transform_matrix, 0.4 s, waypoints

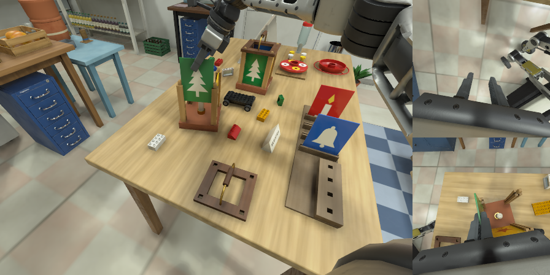R 635 -183 1026, 25 44 -86, 87 -48 0, 2. L 370 351 1002, 0 0 -100, -78 -63 0, 36. Base. Head -20 45. Camera 117 -28 1264, 67 -24 -71, -34 -94 0
right matrix: 0.418 0.875 0.246 0.635 0.754 -0.485 0.442 -0.183 0.506 0.001 -0.862 1.026; gripper: 0.002
left matrix: 0.630 -0.777 0.004 0.370 -0.777 -0.630 -0.005 0.351 0.006 0.000 -1.000 1.002; gripper: 0.036
base: 0.000 0.000 0.000
head: -0.349 0.784

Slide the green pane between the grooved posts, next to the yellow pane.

right matrix: 0.418 0.874 0.247 0.635 0.754 -0.485 0.442 -0.184 0.507 0.002 -0.862 0.959; gripper: 0.000
left matrix: 0.630 -0.777 0.005 0.370 -0.777 -0.630 -0.005 0.351 0.006 -0.001 -1.000 1.002
